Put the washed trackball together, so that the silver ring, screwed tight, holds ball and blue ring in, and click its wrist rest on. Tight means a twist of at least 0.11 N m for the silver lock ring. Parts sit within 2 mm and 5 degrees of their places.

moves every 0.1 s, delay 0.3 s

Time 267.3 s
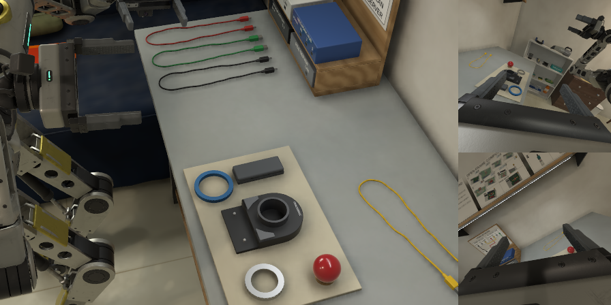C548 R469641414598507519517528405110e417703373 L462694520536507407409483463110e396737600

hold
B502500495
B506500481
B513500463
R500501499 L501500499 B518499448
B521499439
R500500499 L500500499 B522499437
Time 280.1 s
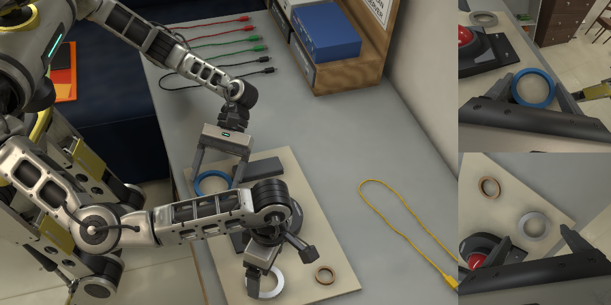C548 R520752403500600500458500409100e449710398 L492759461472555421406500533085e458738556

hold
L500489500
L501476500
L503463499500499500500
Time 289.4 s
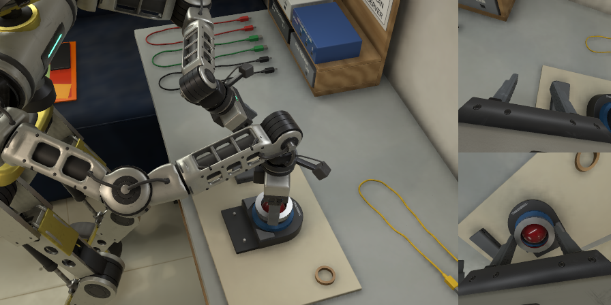C548 R525748440500600500494500400075e459706414 L519746496561577521532500405066e477708556

hold
R500503500
R500506500
R500507500
R500506500
R500504500
R500502500
hold
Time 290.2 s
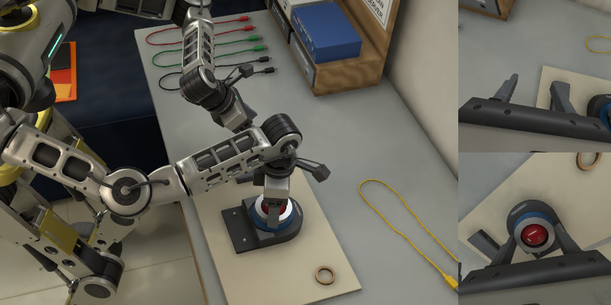C548 R525750440500600500494500400075e458706414 L519746496561577521532500405066e477708556

hold
R500502500500520500500
R500502500500540500500
R500502500500550500500
R500502500500553500500
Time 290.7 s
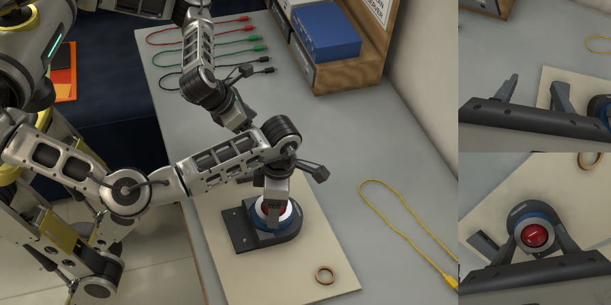C548 R525750440500600500494500400075e458707414 L519746496561577521532500405066e477708556

R500502500500555500500
R500502500500556500500
R500502500500556500500
R499502500500555500500
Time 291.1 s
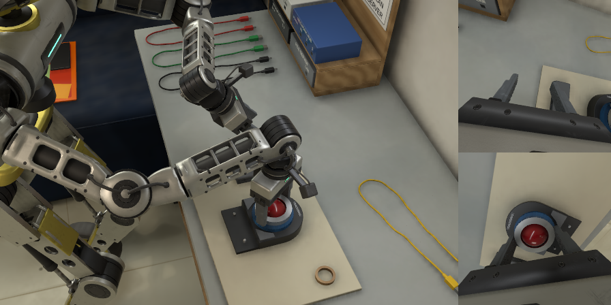C548 R525750440500600500433500426075e458709416 L519746496561577521532500405066e477708556

R499502500500555500500
R499502501500556501500
R499502501500556501500
R499502501500555500500
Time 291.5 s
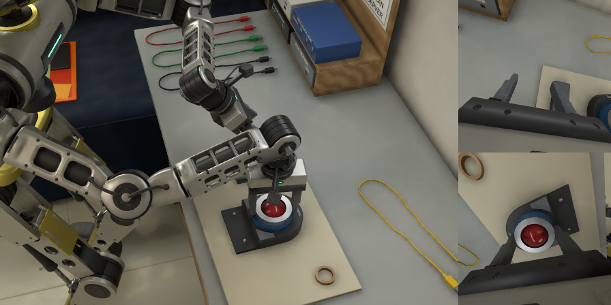C548 R525750440500600500400500498075e458712418 L519746496561577521532500405066e477708556

R499501501501555500500
R499501501501556501500e500503505
R500501501500556501500
R500501501501555501500
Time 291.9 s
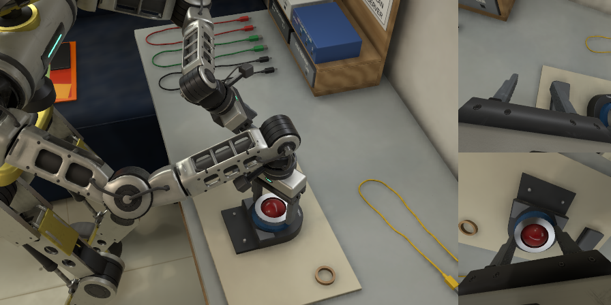C548 R525751440500600500431501572075e458714421 L519746496561577521532500405066e477708556

R500501501501555500500
R500501501500555500500
R500501501501555500500
R500501501501554500500
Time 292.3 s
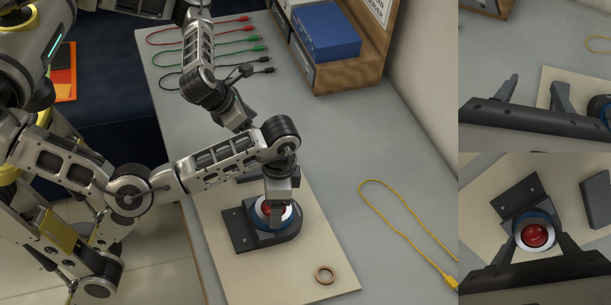C548 R525751440500600500506500600075e458716424 L519746496561577521532500405066e477708556

R500501501500554500500
R500501501500555500500
R500501501501555500500
R500501501501555500500
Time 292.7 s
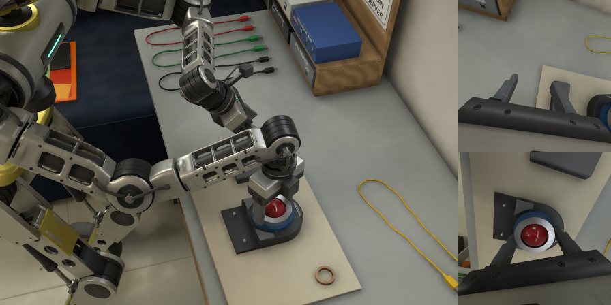C548 R525751440500600500577500564075e457718428 L519746496561577521532500405066e477708556

R500501501500555500500
R500501501500553500500
R500501501500545500500
R500501501500535500500
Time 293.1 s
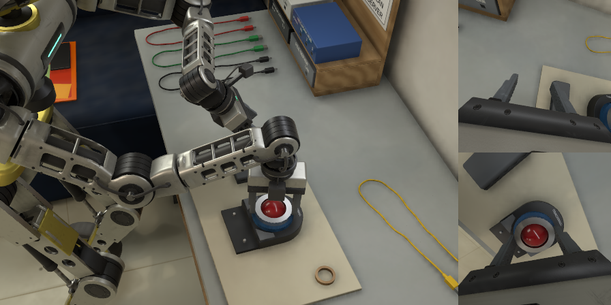C548 R525751440500600500599500487075e457719433 L519746496561577521532500405066e477708556

R500501501500520500500
R500501500500507500500
hold
hold
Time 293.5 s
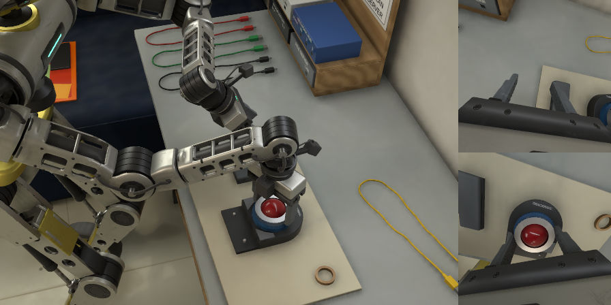C548 R525751440500600500569500428075e457720437 L519746496561577521532500405066e477708556

R500501501500500500513
hold
hold
hold
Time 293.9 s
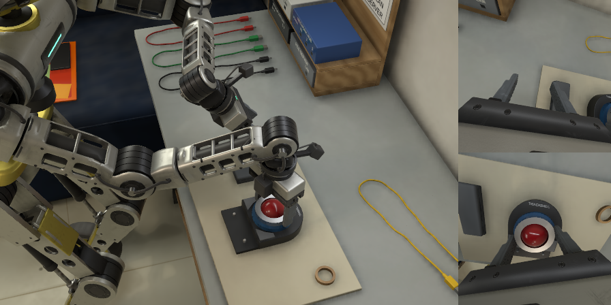C548 R525751440500600500564500423075e457720438 L519746496561577521532500405066e477708556

R500499499500489500500e500499493
R500499499500471500500
R500500499500457500500
R501500501501450500500
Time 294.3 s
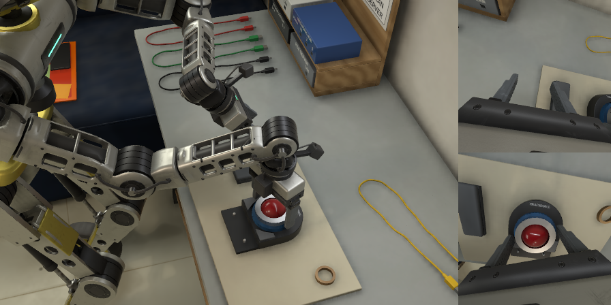C548 R525751440500600500566500425088e457720438 L519746496561577521532500405066e477708556

R501500500501448500500
R500499500500447499500
R499500500500447499500
R500500500500446500500
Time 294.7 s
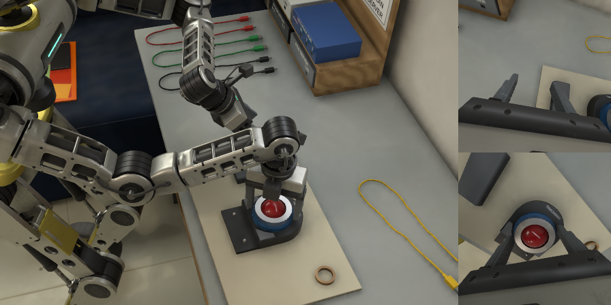C548 R525751440499600500598501480088e457719434 L519746496561577521532500405066e477708556

R500500500500446500500
R500500500500447500500
R500500500500447500500
R500499500500447500500
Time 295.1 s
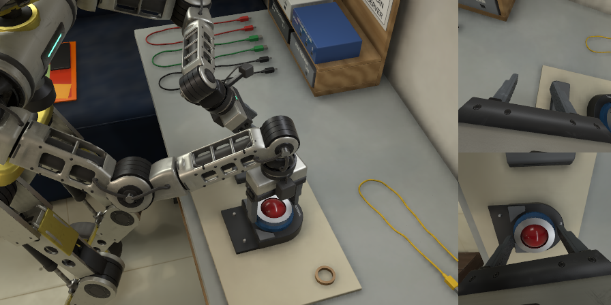C548 R525751440500600500583500556088e457719429 L519746496561577521532500405066e477708556

R500500500500447500500
R500500500500446500500
R500500500500446500500
R500499500500447500500
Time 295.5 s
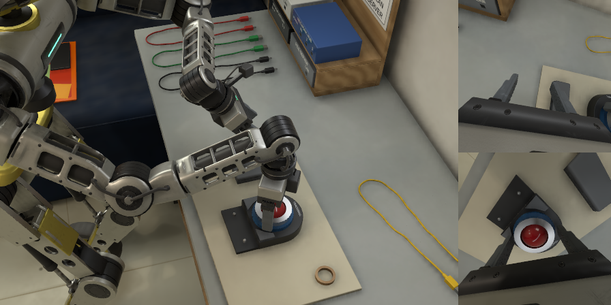C548 R525751440500600500518500598088e457717425 L519746496561577521532500405066e477708556

R500500500500447500500
R500500500500447500500
R500500500500447500500
R500499499500446500500
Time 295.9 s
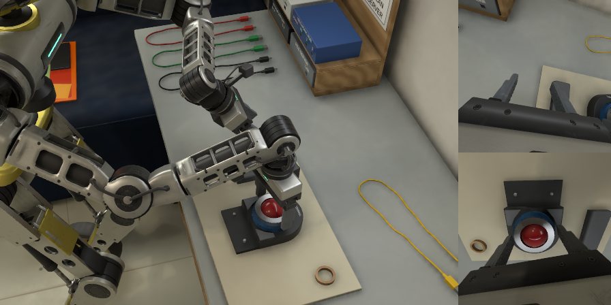C548 R525751440500600500442500581088e457715422 L519746496561577521532500405066e477708556

R500500500500451500500
R500500500500460500500
R500500500500473500500e500495494
R500500500500488500500
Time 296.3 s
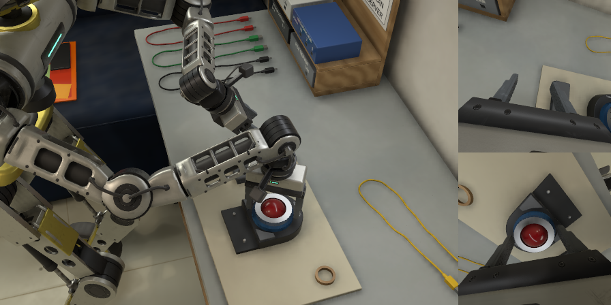C548 R525751440500600500401500515088e458713419 L519746496561577521532500405066e477708556

hold
hold
R500500500500500500480
hold
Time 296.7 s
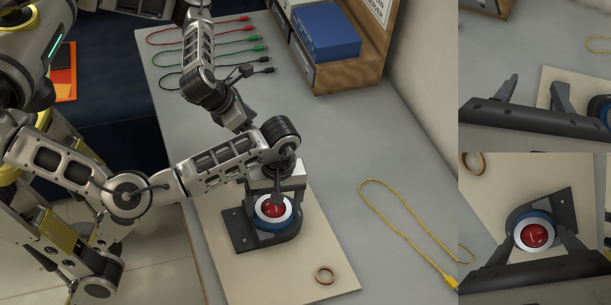C548 R525751440500600500402500482088e458711417 L519746496561577521532500405066e477708556

hold
hold
R500500500500510500500
R500500500500527500500
R500500500500541500500
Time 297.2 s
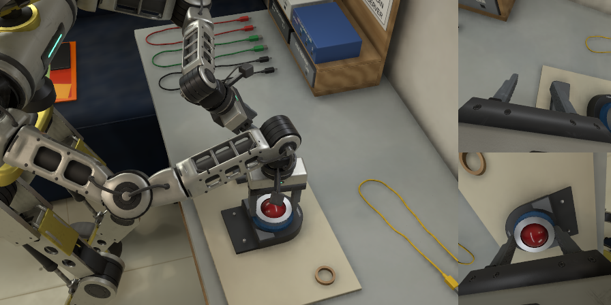C548 R525751440500600500402500482075e458711417 L519746496561577521532500405066e477708556

R500501500500548500500
R500501500500550500500
R500501500500551500500
R499501500500551500500
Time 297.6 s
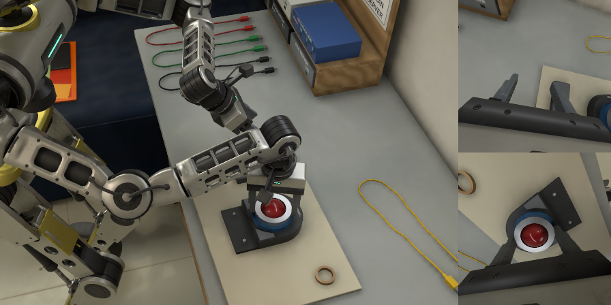C548 R525751440500600500402500518075e458712418 L519746496561577521532500405066e477708556

R499501500500551500500
R499501500500551500500
R499502501500551500500
R499502501500550500500
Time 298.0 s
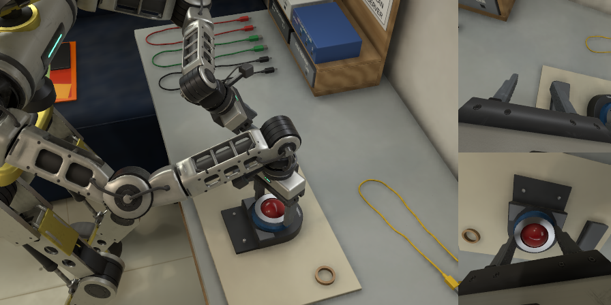C548 R525751440500600500441500580075e458714421 L519746496561577521532500405066e477708556

R499502501500550501500
R499502501501551501500
R500502501501551500500
R500502501500551500500
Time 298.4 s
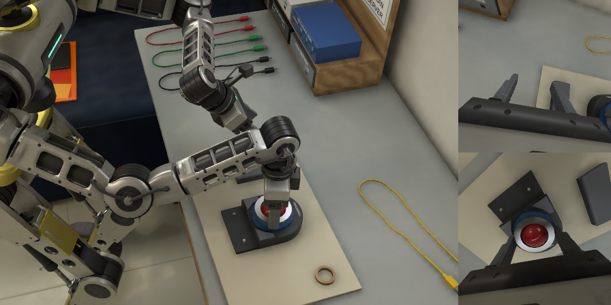C548 R525751440501600500513500599075e457717424 L519746496561577521532500405066e477708556

R500503501500551500500
R500503501501551500500
R500503501501550500500e499503506
R500503502500550500500
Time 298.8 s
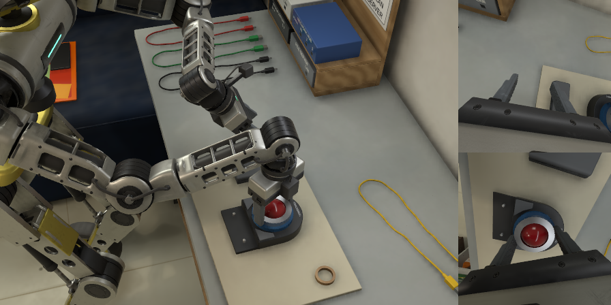C548 R525751440500600500578500563075e457718428 L518746496561577521532500405066e477708556

R500503502500551500500
R500503501501547500500
R501503501501538500500
R501503501500526500500
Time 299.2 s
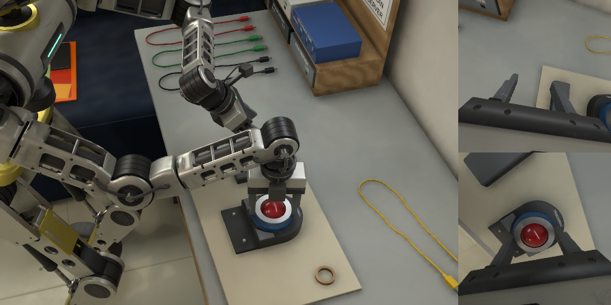C548 R525751440500600500600500492075e457719432 L518746496561576521532500405066e477707556

R501503501500512500500
hold
R500503500
hold
